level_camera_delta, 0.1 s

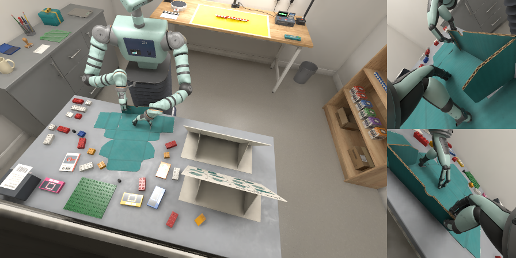R -382 894 768, 0 100 0, 2 0 -100, 4, tips 13 32 103, 17 50 103, 3 47 105. L -260 929 667, -3 100 -1, 100 3 -4, 81, tips 13 11 102, 18 -90 104, 3 -91 104. Base. Camera 1741, 6 82 57, 100 -7 0

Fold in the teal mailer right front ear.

R500502499500500500496t502521490i500493498m501487493 L500512500501500499493t503495501i500501500m500505502 B500500500
